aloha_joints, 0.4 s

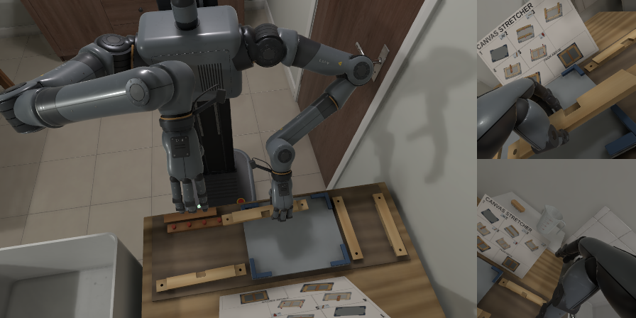R joints 96 51 -55 101 -106 97 -113, 506 4 490, 0 0 -100, 100 0 0, 96, tips 17 -13 122, 29 106 123, 6 107 125, -18 107 121. L joints 12 77 -58 133 5 -55 89, 439 214 102, 2 -8 -100, -100 -7 -1, 30, tips 17 -22 123, 25 -68 125, 6 -69 124, -15 -69 121. Torso joints 684. Base. Camera 808 78 1065, -52 3 -85, 10 99 -3
[0.203, 1.338, -1.019, 2.314, 0.084, -0.966, 1.558, 0.31, 0.017, -0.022, 0.123, 0.025, -0.068, 0.125, 0.006, -0.069, 0.124, -0.015, -0.069, 0.121, 1.684, 0.893, -0.964, 1.756, -1.849, 1.699, -1.974, 1.00, 0.017, -0.013, 0.122, 0.029, 0.106, 0.123, 0.006, 0.107, 0.125, -0.018, 0.107, 0.121, 0.684, 0.000, 0.000, 0.000]

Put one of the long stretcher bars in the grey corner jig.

[-0.006, 1.580, -0.931, 2.248, -0.047, -0.624, 1.694, 0.16, 0.021, -0.058, 0.109, 0.023, -0.045, 0.117, 0.006, -0.058, 0.120, -0.015, -0.064, 0.119, 1.683, 0.894, -0.965, 1.757, -1.851, 1.698, -1.974, 1.00, 0.017, -0.013, 0.122, 0.029, 0.106, 0.124, 0.006, 0.107, 0.125, -0.018, 0.107, 0.121, 0.685, 0.000, 0.000, 0.000]
